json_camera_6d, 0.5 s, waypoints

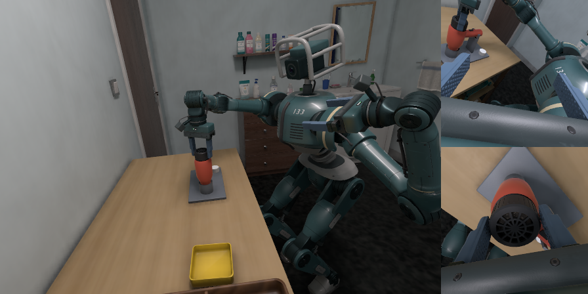R -72 25 870, 8 92 38, -88 -11 46, 62. L 272 -91 617, -54 -10 83, 72 -56 40, 110. Base. Camera 530, -9 -92 -38
{"right": {"position": [-0.072, 0.025, 0.870], "rotation": [-0.461, 0.373, -0.805, -0.883, -0.108, 0.456], "gripper": 0.062}, "left": {"position": [0.272, -0.091, 0.617], "rotation": [-0.430, -0.820, -0.377, 0.722, -0.563, 0.402], "gripper": 0.110}, "base": [0.000, 0.000, 0.000]}

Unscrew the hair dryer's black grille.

{"right": {"position": [-0.072, 0.025, 0.870], "rotation": [-0.751, 0.310, -0.583, -0.655, -0.237, 0.717], "gripper": 0.066}, "left": {"position": [0.272, -0.091, 0.617], "rotation": [-0.430, -0.820, -0.377, 0.722, -0.563, 0.402], "gripper": 0.110}, "base": [0.000, 0.000, 0.000]}
